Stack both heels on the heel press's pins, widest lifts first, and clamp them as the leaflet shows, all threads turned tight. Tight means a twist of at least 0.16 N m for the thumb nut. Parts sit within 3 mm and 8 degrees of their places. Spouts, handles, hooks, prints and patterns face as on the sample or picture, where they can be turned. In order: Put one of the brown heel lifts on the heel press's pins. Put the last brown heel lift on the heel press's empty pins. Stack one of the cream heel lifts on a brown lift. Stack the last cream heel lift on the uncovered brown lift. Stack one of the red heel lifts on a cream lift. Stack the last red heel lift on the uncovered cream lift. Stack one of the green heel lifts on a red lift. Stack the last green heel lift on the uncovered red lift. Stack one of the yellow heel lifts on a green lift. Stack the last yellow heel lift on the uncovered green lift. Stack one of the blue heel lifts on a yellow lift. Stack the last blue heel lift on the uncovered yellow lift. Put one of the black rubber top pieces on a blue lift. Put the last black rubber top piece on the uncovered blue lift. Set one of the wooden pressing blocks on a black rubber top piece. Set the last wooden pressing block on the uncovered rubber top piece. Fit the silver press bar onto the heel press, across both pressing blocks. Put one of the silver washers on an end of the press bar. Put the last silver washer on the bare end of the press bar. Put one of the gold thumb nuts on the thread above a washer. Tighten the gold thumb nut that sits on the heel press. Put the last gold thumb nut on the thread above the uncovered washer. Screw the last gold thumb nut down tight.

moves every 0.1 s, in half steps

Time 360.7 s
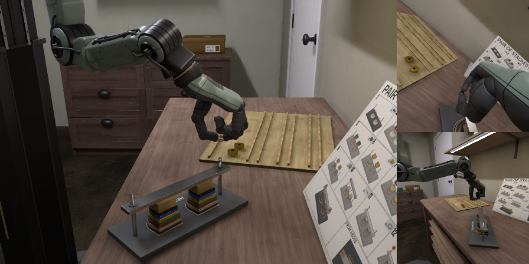C521 R515584446500600501600500495002t522539629i524568631m508552586r487548577e423535502

R499498443497530500500
R498504453498526499500
R499508465500522500500
R498510477499514502500
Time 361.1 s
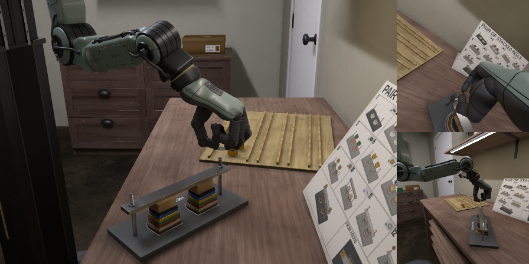C521 R515585436500600501597500476002t522539629i524568631m508552586r487548577e424535499

R499512489497506500500
R500510494
R500506497500502500500
hold
